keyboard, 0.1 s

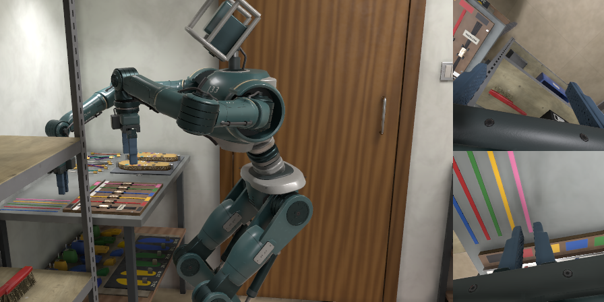R -554 542 1534, 0 100 0, 11 0 99, 15. L -270 351 1288, 0 100 0, 34 0 -94, 110. Base. Camera 582, 0 26 97, 100 0 0

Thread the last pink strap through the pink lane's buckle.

R> a1 f6
